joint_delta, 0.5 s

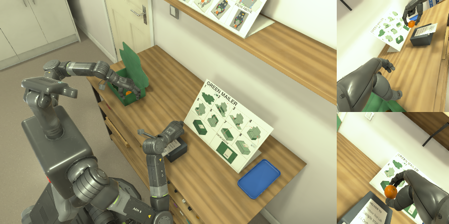R joints 33 38 -26 135 19 -76 37, 489 -159 970, 49 12 -87, 84 20 50, 37, tips 15 19 124, 24 71 125, 7 71 125, -10 43 56, -22 41 51. L joints 74 66 -60 126 77 -61 18, 435 179 977, 10 -8 -99, -74 67 -13, 65, tips 15 -7 124, 24 -86 125, 6 -87 125, -10 -41 66, -22 -39 59. Torso joints 252. Base. Camera 47 -649 1932, 39 50 -78, 78 -63 0

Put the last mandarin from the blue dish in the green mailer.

R500500500500500499500485t501510498i499496499m500495499r500500500l500500500 L500500500500500501499501t500500500i500500500m500500500r500500500l500500500 B493649493
